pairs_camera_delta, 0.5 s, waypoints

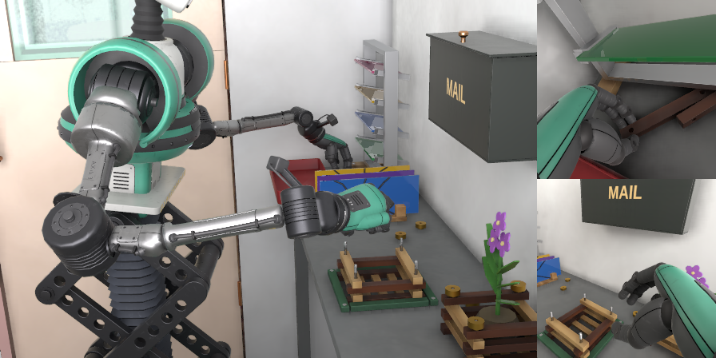R 156 73 1202, 15 47 87, 84 -52 13, 32, tips 15 23 125, 24 71 126, 6 70 125, -10 40 66, -22 39 59. L 221 -19 2156, 22 97 11, -71 24 -67, 13, tips 16 -34 123, 24 -63 125, 6 -62 125, -11 -43 56, -22 -42 50. Base. Camera 641, -4 -96 -29

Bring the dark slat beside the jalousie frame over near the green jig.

R: position x=+0 y=+0 z=+0 grip=+1 thumb thumb_x=+0 thumb_y=+0 thumb_z=+0 index index_x=+0 index_y=+0 index_z=+0 middle middle_x=+0 middle_y=+0 middle_z=+0 ring ring_x=+0 ring_y=+0 ring_z=-1 little little_x=+0 little_y=+0 little_z=+0 | L: position x=+11 y=+6 z=-21 rotation rx=-0.2 ry=-2.6 rz=-0.8 grip=-13 thumb thumb_x=-1 thumb_y=-16 thumb_z=-6 index index_x=-1 index_y=+7 index_z=-2 middle middle_x=+0 middle_y=+8 middle_z=-3 ring ring_x=+0 ring_y=+0 ring_z=+0 little little_x=+0 little_y=+0 little_z=+0 | base forward=+0 left=+0 turn_left=+0.0
